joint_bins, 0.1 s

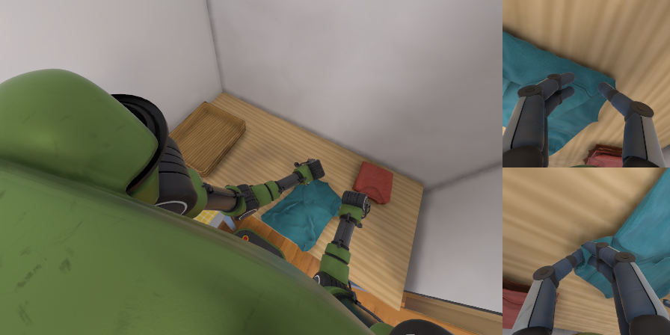R joints -3 0 92 -36 -73 -111, 501 -259 50, 2 2 -100, -49 87 0, 0, tips 0 -9 146, 12 4 146, -12 5 147. L joints -29 16 71 -27 -55 -131, 571 -13 48, 0 -5 -100, 99 17 -1, 34, tips 0 26 146, 12 -25 147, -12 -25 147. Torso joints 738. Base. Camera 87 34 924, 38 25 -89, 55 -84 0

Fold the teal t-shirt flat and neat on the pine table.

128 128 128 128 128 128 0 128 128 128 128 128 128 128 128 128 128 129 122 126 132 131 68 128 128 128 128 128 128 128 128 128 128 128 128 128
